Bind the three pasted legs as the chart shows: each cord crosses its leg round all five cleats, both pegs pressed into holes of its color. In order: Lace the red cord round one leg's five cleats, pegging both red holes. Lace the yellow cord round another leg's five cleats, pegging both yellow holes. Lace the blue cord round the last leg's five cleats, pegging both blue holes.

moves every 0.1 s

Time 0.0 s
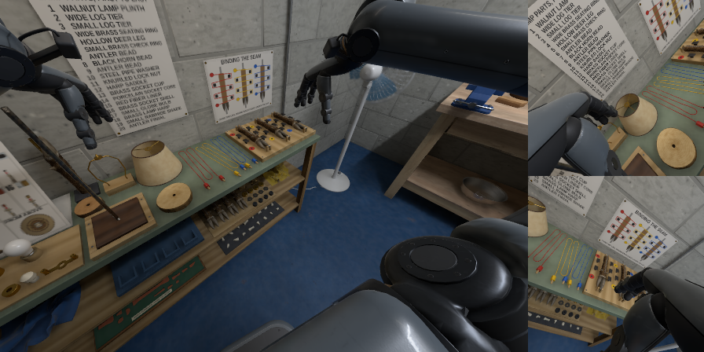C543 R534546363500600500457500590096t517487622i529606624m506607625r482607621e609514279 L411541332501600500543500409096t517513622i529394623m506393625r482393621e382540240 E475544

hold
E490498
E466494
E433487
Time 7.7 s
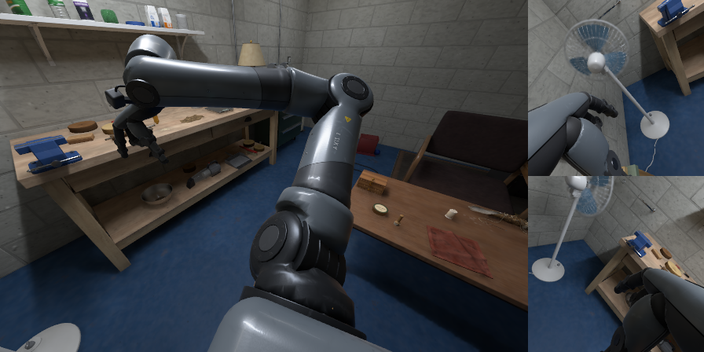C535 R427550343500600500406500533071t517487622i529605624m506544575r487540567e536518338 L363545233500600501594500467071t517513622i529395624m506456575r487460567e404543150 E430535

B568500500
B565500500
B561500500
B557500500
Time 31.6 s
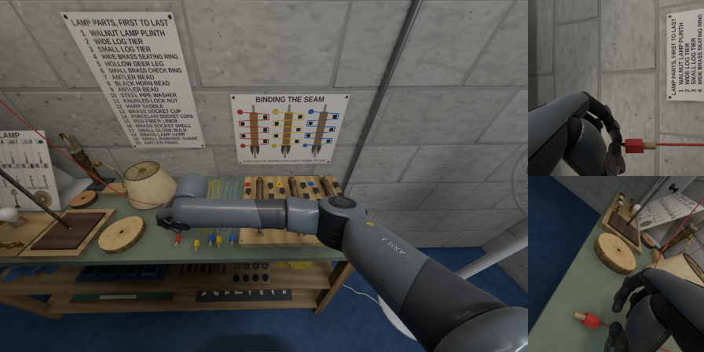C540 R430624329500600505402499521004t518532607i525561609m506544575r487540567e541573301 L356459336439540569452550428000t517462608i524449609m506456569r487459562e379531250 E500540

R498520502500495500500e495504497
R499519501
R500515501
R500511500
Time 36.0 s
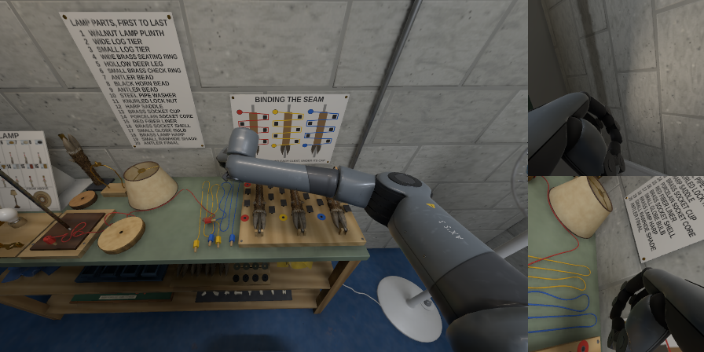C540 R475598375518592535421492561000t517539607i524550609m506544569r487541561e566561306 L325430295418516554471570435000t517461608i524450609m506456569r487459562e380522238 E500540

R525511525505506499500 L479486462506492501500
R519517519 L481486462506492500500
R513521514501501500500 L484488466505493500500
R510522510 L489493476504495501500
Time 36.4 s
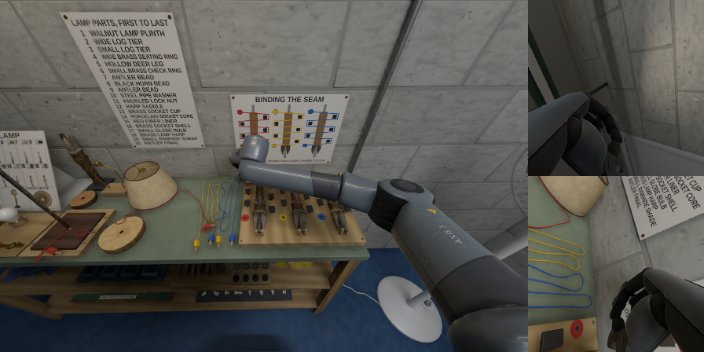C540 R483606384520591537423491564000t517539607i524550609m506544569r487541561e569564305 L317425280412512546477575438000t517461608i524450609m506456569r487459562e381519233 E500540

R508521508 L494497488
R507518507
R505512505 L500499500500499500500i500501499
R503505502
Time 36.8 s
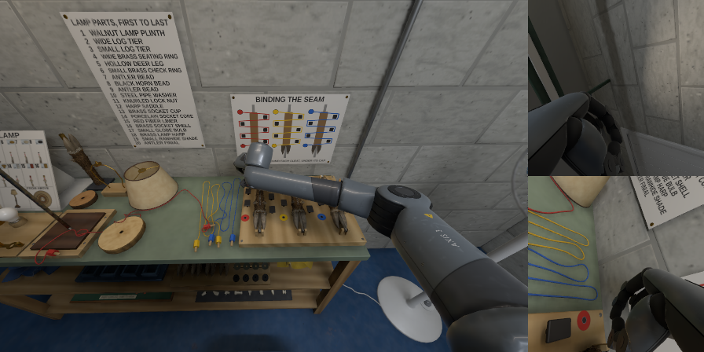C540 R485612386520591537423491564000t517539607i524550609m506544569r487541561e570567303 L316425278411511545478575438000t517461608i524450609m506456569r487459562e381519232 E500540

L501500499
R500500500
Lt500499499
hold
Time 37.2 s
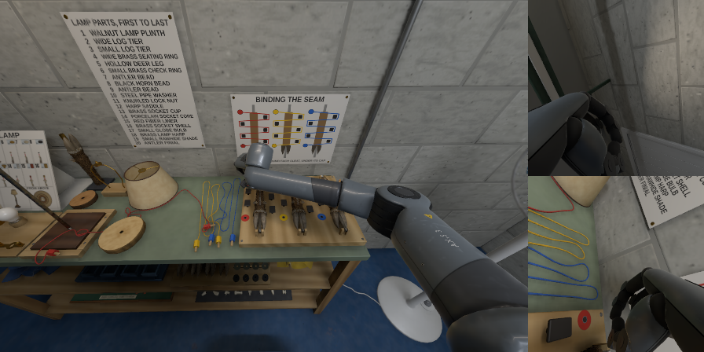C540 R485612386520591537423491564000t517539607i524550609m506544569r487541561e570568303 L317425278411511545478575438000t517461607i524450609m506456569r487459562e381519233 E500540

Ri500498499
Rt500501500 L501499499
hold
hold
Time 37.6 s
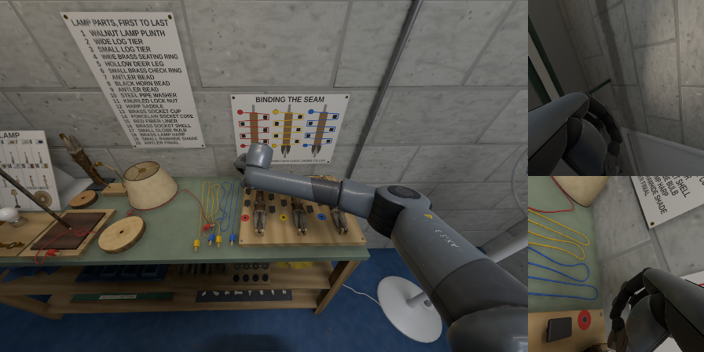C540 R485612386520591537423491564000t517539607i524550609m506544569r487541561e570568304 L317425278411511545478575438000t517461607i524450609m506456569r487459562e381519233 E500540

L506508505498503499500i500502499
Rt500499500i500501499m500500501r500500501 L512517511495506499500t500501499i500499499m500500501
R501500500t500492501i501510500m500500503r500499503 L513522516494507499500t500507501i501490500m500500503r500501503
Rt500486502i501517500m500500505r500499505 L512523515493506499500t500513502i501484500m500500505r500501505
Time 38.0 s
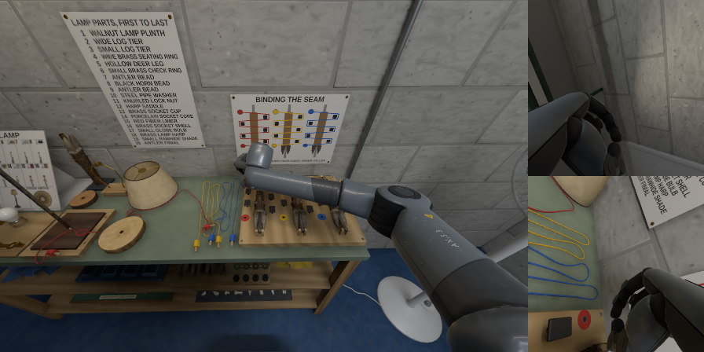C540 R485612386520591537423491564000t517537607i524553609m506544570r487541562e570568303 L321431282415514551474572436000t517463607i524447608m506456570r487459562e380524242 E500540

Rt501487501i502516501m500500505 L512523513493506498500t500513501i501484501m500500505
Ri501510500r500500503 L513522511494506498500
R499500500t500496499 L513522513494507498500
L512522515493507498500
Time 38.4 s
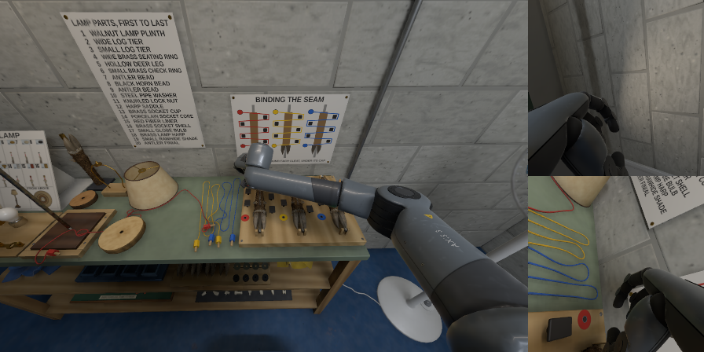C540 R485612386520591537423491564015t517524608i526569609m506544575r487540567e570568304 L327442289421522558468566432015t517475608i526432609m506456575r487460566e379529250 E500540

R500500500 L512523515493507499500
L513522513494507499500
L513522513494507498500
L513522513493506498500
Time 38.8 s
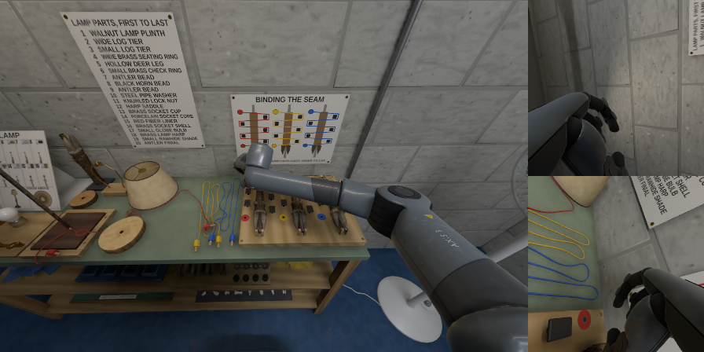C540 R485612386520591537423490564016t517524608i526569609m506544575r487540567e570568304 L333452296428528563462560430015t517476608i526432609m506456575r487460566e379534256 E500540

L512522514493506498500
L512522514493507498500
L512523512494507499500
L511523511494507499500
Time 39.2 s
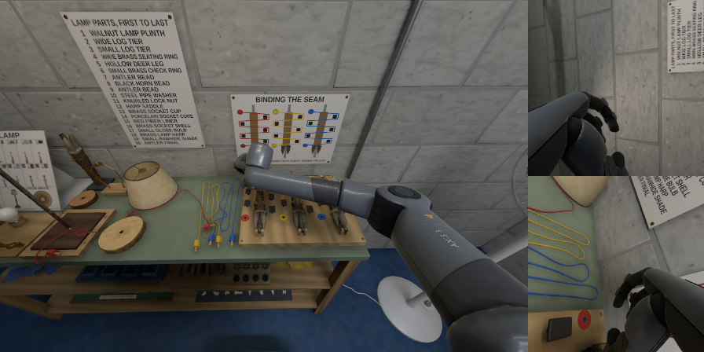C540 R485612386520591537423491564016t517524608i526569609m506544575r487540567e570568304 L338463302435535567456554428015t517476608i526432609m506456575r487460566e380539260 E500540

L510523511493507498500
L510524510493506498500
L508525507493506498500
L507526505493506498500
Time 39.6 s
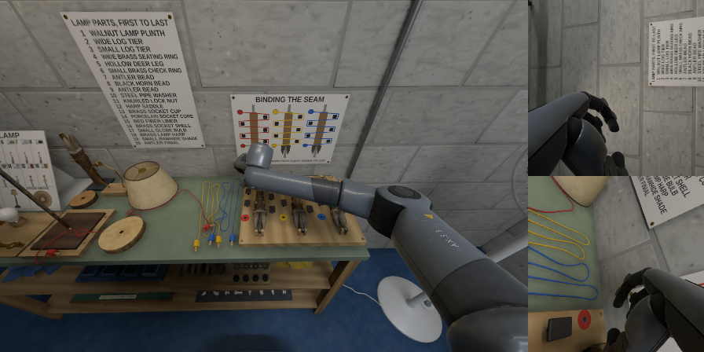C540 R485612386520591537423491564016t517524608i526569609m506544575r487540567e570568303 L342474305442544569450548428015t517476608i526432609m506456575r487460566e381544263 E500540

L506526503493506498500
L505526503493506498500e497512496
R498497498500499500500e500500500 L505526503492506498500e494514487
R496495497499498500500e500494502 L504528501492506498500e494515483
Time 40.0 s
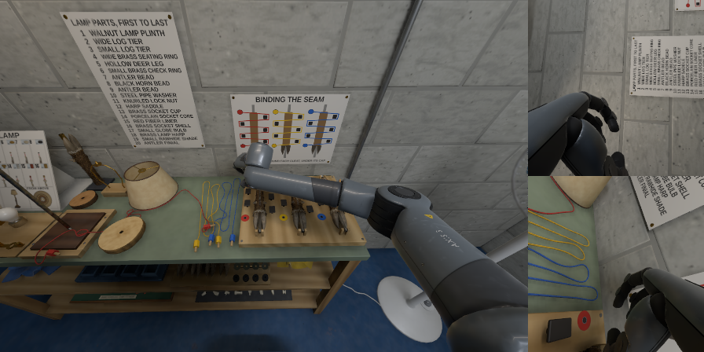C540 R485612385519591537423491563016t517524608i526569609m506544575r487540567e570567303 L345486307449553568445541427015t517476608i526432609m506456575r487460566e380550261 E500540

R496494496498498500500 L503528499493506498500e494516483
R496493496498497500500 L503528500493506498500e494514482
R493491494498496501500 L504528500492506498500e494513479
R491490493497495501500 L504528500492506498500e495514479
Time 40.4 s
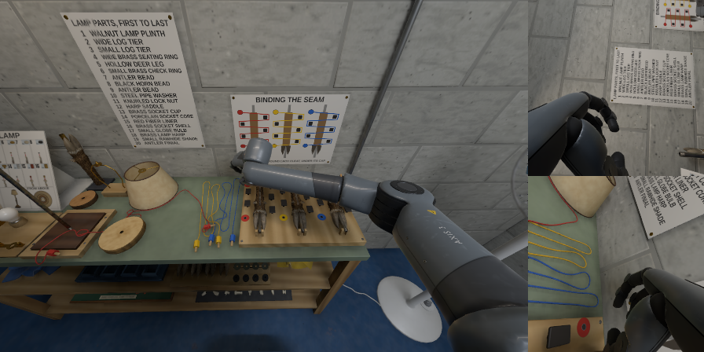C540 R482609383517592535420492559016t517524608i526569609m506544575r487540567e570565304 L347498306457561566439535428015t517476608i526432609m506456575r487460566e378558253 E500540

R491489492496494501500 L503528499493506498500e496514479
R491490491496494500500 L503528500493506497500e496511478
R490492489496494500500 L503528500492506497500e497510477
R489495486496493501500 L503529499492506498500e498511477
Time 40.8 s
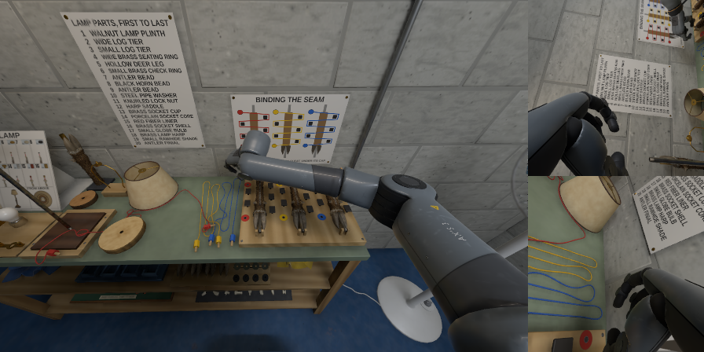C540 R478605379513594531415495552016t517524608i526569609m506544575r487540567e569561305 L348511306464569563434529430015t517476608i526432609m506456575r487460566e376563244 E500540

R488496485496493501500 L503529499493505498500e498509477
R489496486496493501500 L503528499493505498500e499508481
R488498485496493501500 L503529499492505498500e500508482
R489501485496494500500 L502530500492504497500e501509483
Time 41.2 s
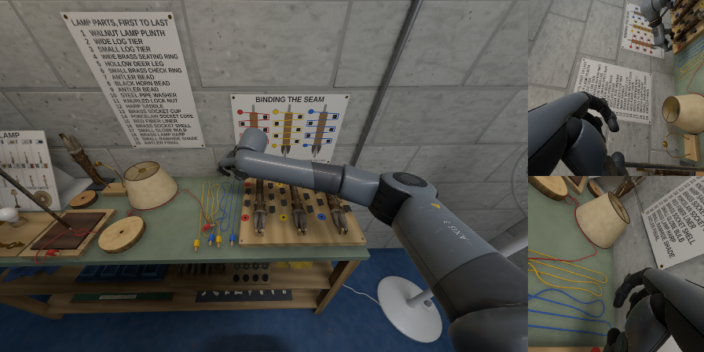C540 R473604372509596527410496543016t517524608i526569609m506544575r487540567e569560305 L350524305471577557430524432015t517476608i526432609m506456575r487460566e376567235 E500540

R489501484495494500500 L502530500493504497500e500505481
R488501484495493501500 L502530499493504497500e501506483
R488501484496493501500 L500529499493501497500e502508488
R489501484496494501500 L499529499494498496500e503511493
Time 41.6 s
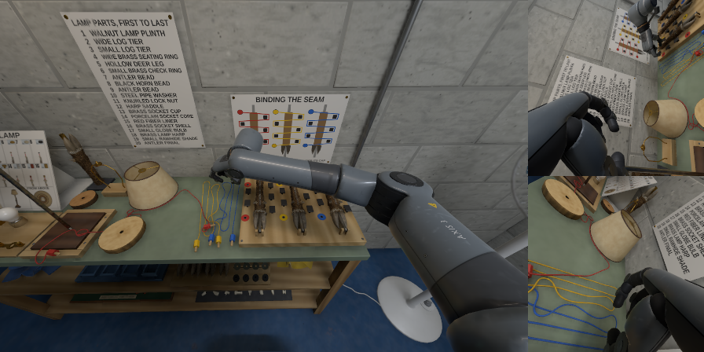C540 R468604366506597522406498535016t517524608i526569609m506544575r487540567e567560306 L350535305475583551429520433015t517476608i526432609m506456575r487460566e376570228 E500540

R489501484496494501500 L498529500494497496500
R488501483496493501500 L497530500493497496500
R483502477494490501500 L495535499492493494500
R479503472493488501500 L492542499492488493500
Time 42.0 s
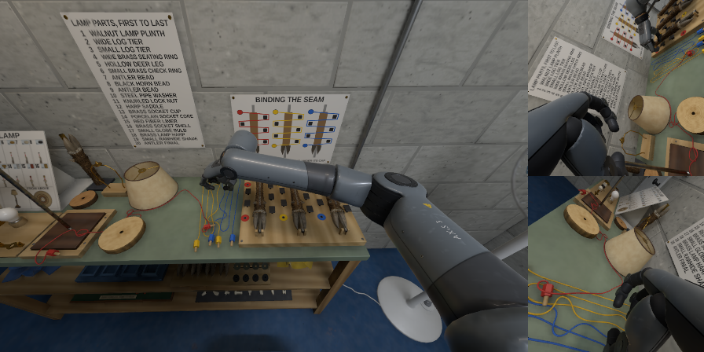C540 R462605357503599516403499524016t517524608i526569609m506544575r487540567e565561306 L349550304479589540435518426015t517476608i526432609m506456575r487460566e378576225 E500540

R478505470493488501500 L491544499492486493500
R479507470493489501500 L490542499492486493500
R483510475494492501500 L490540499492486493500
R488514480496495500500 L490540499492485493500
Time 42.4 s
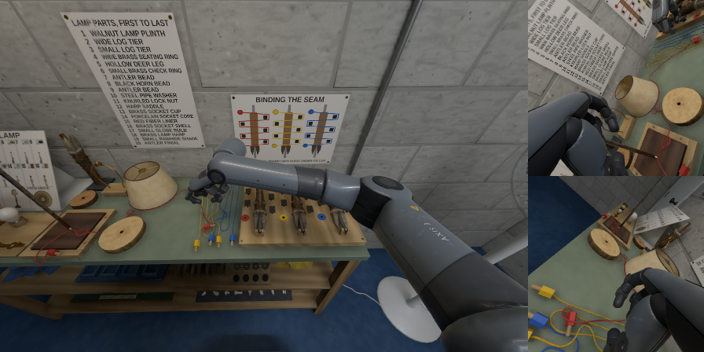C540 R453609344499600506400499508016t517524608i526569609m506544575r487540567e559563306 L344571304483596523457514411015t517476608i526432609m506456575r487460566e382583221 E500540

R492517484498497500500 L491541499492485493500
R494516488 L490542500492485493500
R496513492 L489544501493486493500
R497511494 L489546503493487494500
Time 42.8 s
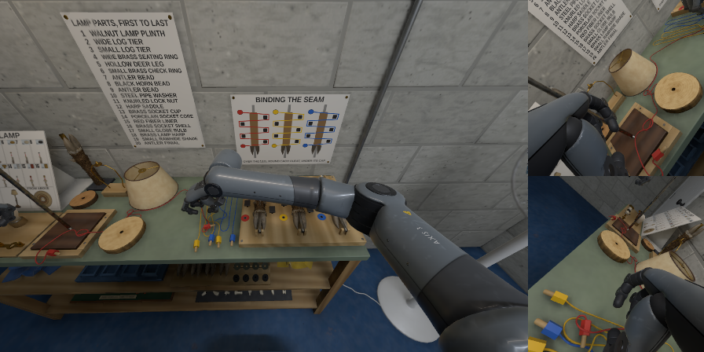C540 R450615339499600505400499506016t517524608i526569609m506544575r487540567e558567305 L340590303491599508479506402015t517476608i526432609m506456575r487460566e384588218 E500540

R498506497 L488542504495490496500
R499501499 L489536505497493497500
L490532506498496498500
L491529507499498499500
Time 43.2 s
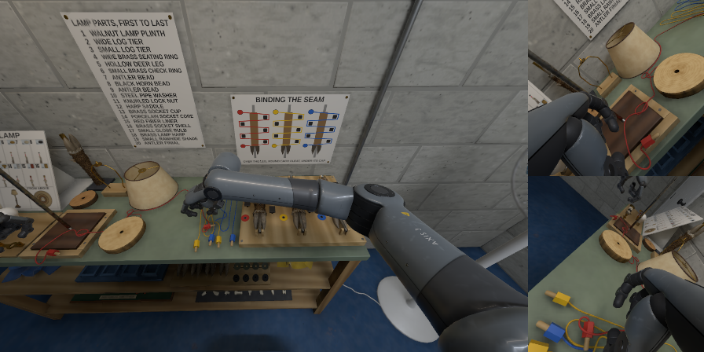C540 R450616338499600505400499506016t517524608i526569609m506544575r487540567e558567305 L336604305495600502488502401015t517476608i526432609m506456575r487460566e386591219 E500540

L493523506499498500500
L495515504
L498507502
hold
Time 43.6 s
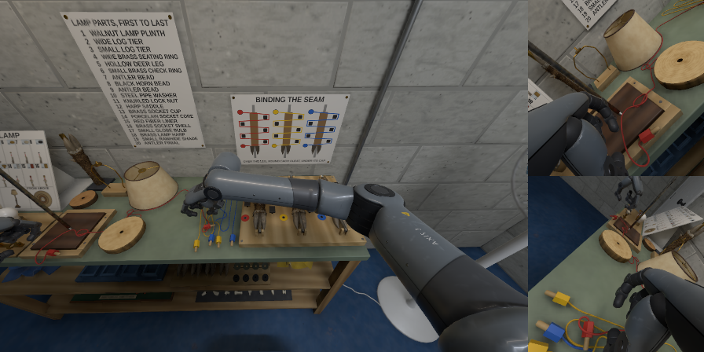C540 R450616338499600505400499506016t517524608i526569609m506544575r487540567e558567305 L333612307495600501490501401015t517476608i526432609m506456575r487460566e387592220 E500540

hold
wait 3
L500500500
R501501500 L499500500
hold
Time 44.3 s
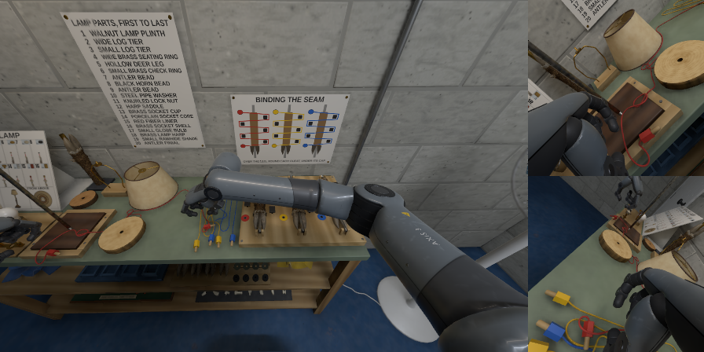C540 R450616338499600505400499506016t517524608i526569609m506544575r487540567e558568305 L333612307495600501490501401015t517476608i526432609m506456575r487460566e387592220 E500540

hold
hold
R500502501500497500500t500505500i499495500 L500500500500507500500t501495500i500506500
R499504502500494500500 L499502500500514500500
R499506504500492500500 L498504500500521500500
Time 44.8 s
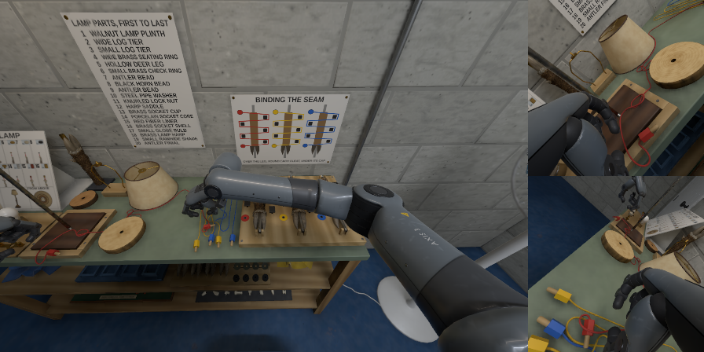C540 R450617339499600505400499503013t517526608i526566609m506544575r487540567e557568305 L333612307495600502482501402012t517474608i526434610m506456575r487460566e385590222 E500540

R500508505500490500500i499495500 L498505500500527500500
R500508505500488500500t500501500 L498505500499530500500t500499500
R500508505499488500500t500501500 L498505500499531500500t500502499i500501499
R499507504499491500500t500503500e490498500 L498504500500531500500t500501499i500503499m500500499r500500499
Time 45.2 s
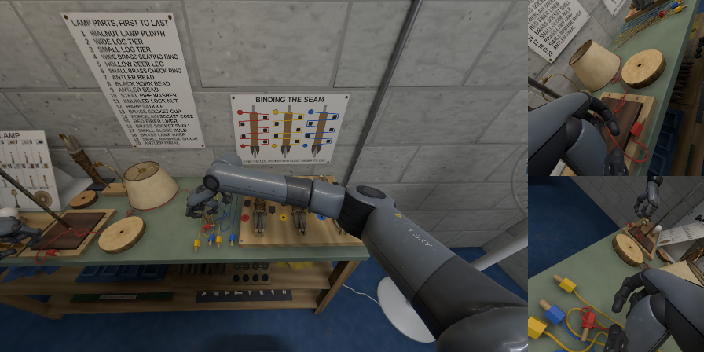C540 R450621341498600505401499485006t517529608i525561609m506544575r487540567e553569304 L332615307496600504440501420007t518471608i525438609m506456575r487460566e381583231 E500540

R500505503500494500500t500500499i500499499r500500499 L497505500499531500500t500499500i500501500m500500501r500500501
R500502501t500501499i500498499m500500497r500500497 L497505500499531500500t500499500i500501500m500500499r500501500
R500500501500499500500t500499500i500501500m500501500r500500499 L498504499499530500500t500498500i500499500m500500501r500500501
R500500500t500502500i500499500m500500499 L498504499499529500500i500499500
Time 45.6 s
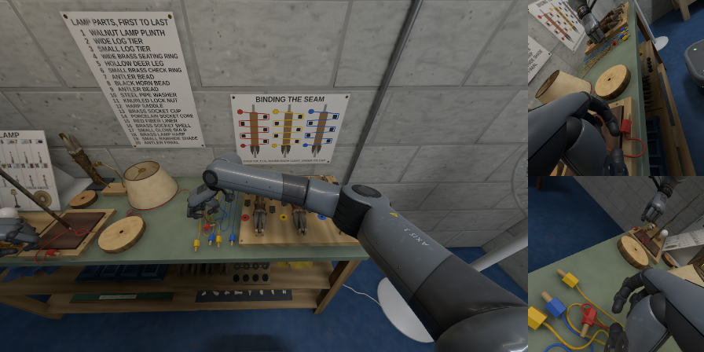C540 R449622342498600505402499480005t517530607i525559608m506544574r487540565e551568304 L332616307499600505413501451006t518470607i525439609m506456575r487460567e379573246 E500540

Rt500502501i500501501m500500502r500500502 L498504500499528500500
L500505501499523500500e511466550
L500501499500513501500e510469539
Ri500501500 L497497497e506481522
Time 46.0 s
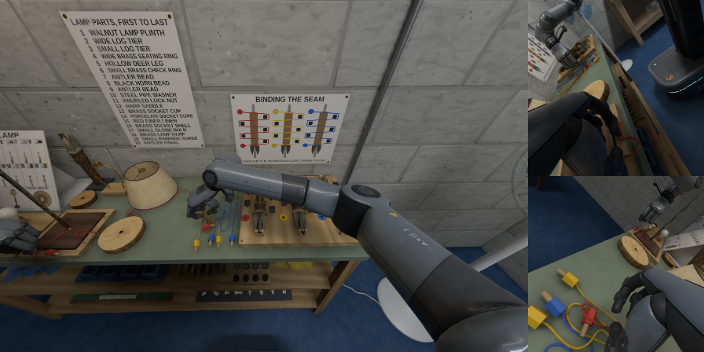C540 R449623342498600505402499479003t517532608i525560609m506544575r487540567e551568304 L332619307501600505401502486006t518469607i525438609m506456575r487460567e383560265 E500540

hold
L499500498499500501500
L500500500
Le498503498
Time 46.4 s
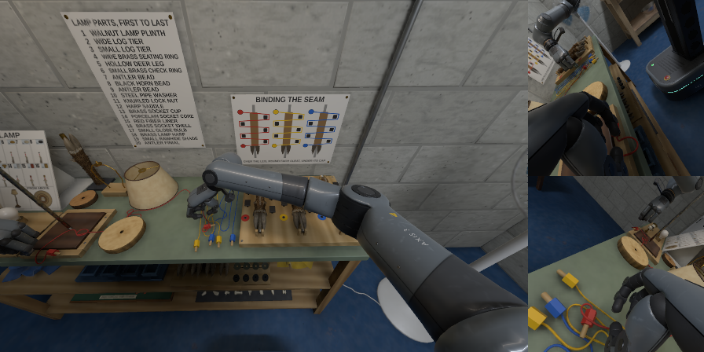C540 R449622342498600505402499479004t517532608i525561609m506544575r487540567e551568304 L331618307500600505401501487006t518469607i525438609m506456575r487460567e384557268 E500540

R501500500 L501500502500500500500
hold
hold
L501500500
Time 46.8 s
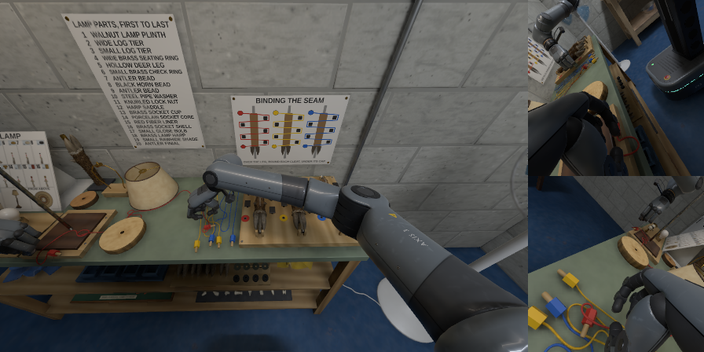C540 R449623342498600505402499479004t517532608i525561609m506544575r487540567e551568304 L331619307500600505401501487006t518469607i525438609m506456575r487460567e384559267 E500540

hold
L500500500500499500500t499502500i500498500e496503495
L499501501500496500500e490510475
L500502501501491500500t500502500i500498500e485514466
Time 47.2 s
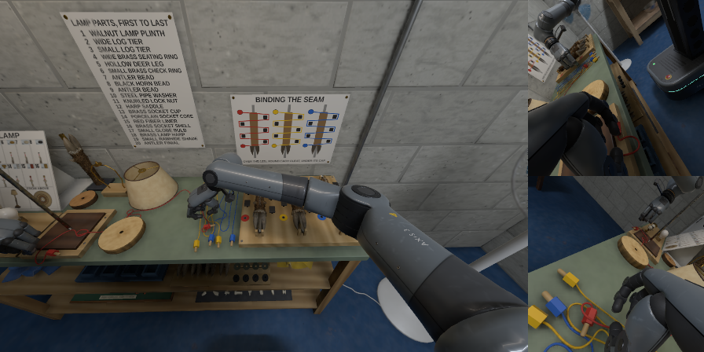C540 R449622342498600505402499479004t517532608i525561609m506544575r487540567e551568304 L331618307500600505401500485008t517471607i525437609m506456575r487460567e381560262 E500540

L500503500501486499500
L499503501502483500500
L499504502502482500500
R500501500 L499504503502481500500e493502468
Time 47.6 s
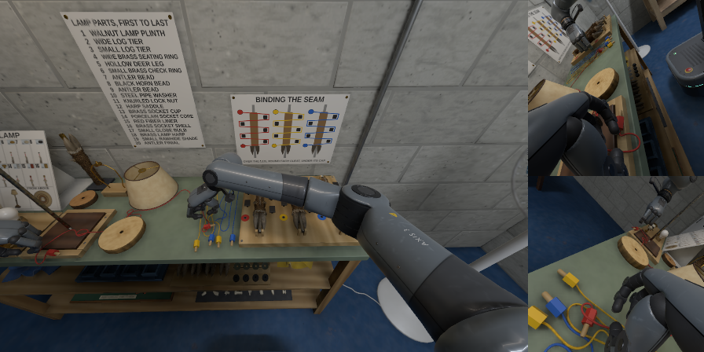C540 R449622342498600505402499479004t517532608i525561609m506544575r487540567e551568304 L331620308499600506407501462009t517471607i526436609m506456575r487460567e377565249 E500540

R501504500 L499504503502481500500e494502470
R501507499 L499504503502482500500e497505473
R502511499 L499505502502484500500
R502513498 L500507502502487500500
